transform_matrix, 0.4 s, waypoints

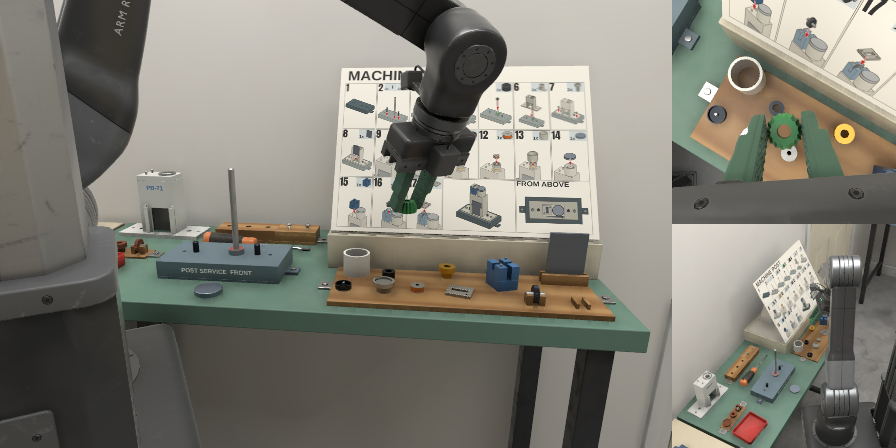R 90 -464 137, 47 2 -88, 6 -100 1, 26. Camera -490 -96 303, 88 -39 -28, -40 -91 -1
matrix: 0.883 0.057 0.467 0.090 0.055 -0.998 0.017 -0.464 0.467 0.010 -0.884 0.137; gripper: 0.026

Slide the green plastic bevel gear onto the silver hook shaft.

matrix: 0.877 0.116 0.467 0.177 0.104 -0.993 0.050 -0.342 0.469 0.005 -0.883 0.176; gripper: 0.016
